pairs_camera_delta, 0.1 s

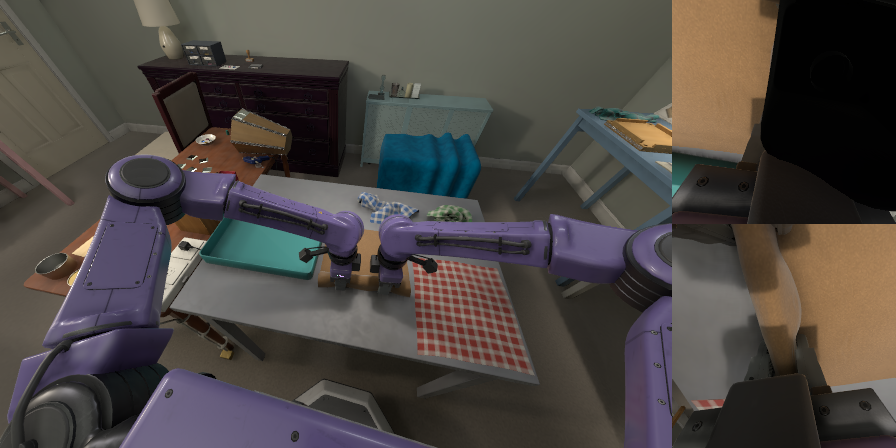R 131 167 619, 0 68 73, 10 -73 68, 28. L 14 158 625, -1 68 73, -9 72 -68, 28. Base. Camera 591, 0 -66 -75

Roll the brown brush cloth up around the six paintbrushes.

R: position x=+0 y=-1 z=+0 rotation rx=-5.3 ry=+0.0 rz=+0.7 grip=-2 | L: position x=+1 y=-1 z=+1 rotation rx=-5.5 ry=+0.0 rz=+0.7 grip=-2 | base forward=+0 left=+0 turn_left=+0.0
